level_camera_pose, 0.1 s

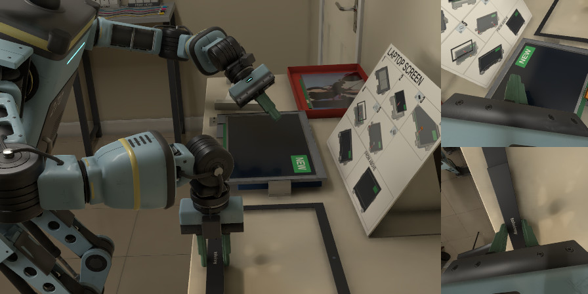R -44 637 805, 0 100 0, 100 0 -1, 30. L 108 540 1230, 56 62 -55, -82 46 -33, 0. Base. Camera 657, -2 45 89, 100 5 0
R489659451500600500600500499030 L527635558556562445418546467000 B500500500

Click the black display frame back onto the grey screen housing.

R490652454500600501600500499000 L534635558551566445414533461000
